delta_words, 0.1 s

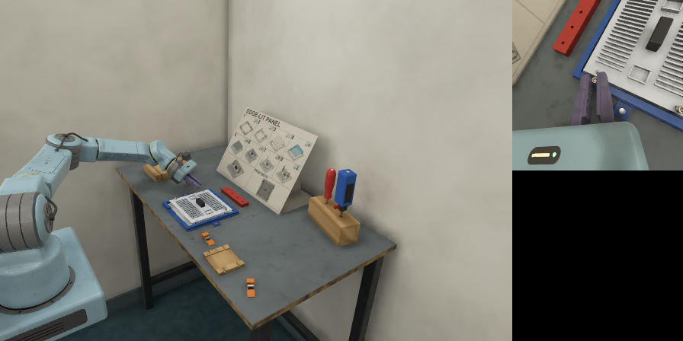R -194 637 1200, 81 51 -28, -33 1 -94, 7. Base. Camera 1481, 2 43 90, 100 -4 0

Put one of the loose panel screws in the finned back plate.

R right 14 down 3 near 5 tipaway 0 close 7 B500500500
